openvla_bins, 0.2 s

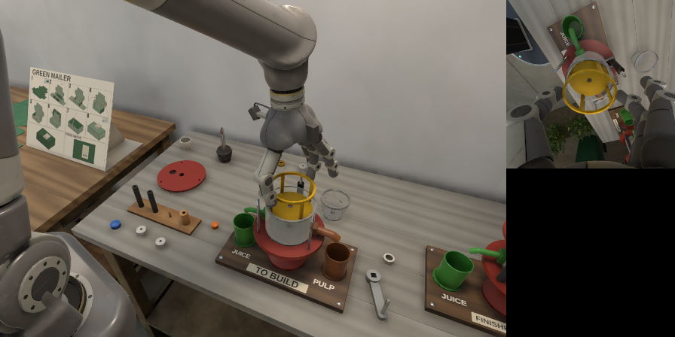R 81 31 622, 12 82 56, 76 -43 48, 92, tips 0 -60 176, 30 94 176, 0 55 178, -30 95 176. Base. Camera 658, -3 -79 -61

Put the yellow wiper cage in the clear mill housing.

128 130 130 128 128 128 130 128 128 128 128 128 128 128 128 128 128 128 128 128 128 128
